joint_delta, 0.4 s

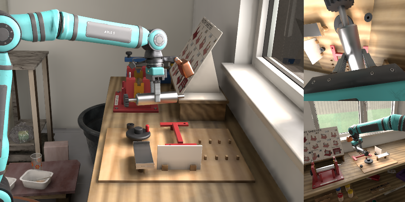R joints -47 4 97 -13 81 15, 523 432 941, 13 -17 -98, -55 80 -22, 45. Base. Camera 994 -901 1459, -32 88 -35, 94 35 2

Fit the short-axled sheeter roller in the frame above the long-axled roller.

R449506464545563744490 B500500500
